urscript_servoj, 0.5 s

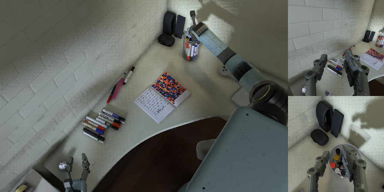R joints 27 43 61 16 -53 -152, 573 -714 213, 51 -50 -70, -67 -74 4, 30. L joints 3 27 104 93 -45 117, 533 206 314, 68 -73 -11, -73 -68 0, 40. Torso joints 537. Camera 67 295 1314, 36 -40 -85, -81 -59 -6
servoj([0.4708, 0.7511, 1.0574, 0.2796, -0.9217, -2.6453]) # right
rq_move(180) # right
servoj([0.0470, 0.4650, 1.8189, 1.6286, -0.7906, 2.0480]) # left
rq_move(156) # left
set_torso([0.537])

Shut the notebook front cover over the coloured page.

servoj([0.3485, 0.7608, 1.2978, 0.4357, -1.0800, -2.2745]) # right
servoj([0.0468, 0.4674, 1.8193, 1.6305, -0.7895, 2.0484]) # left
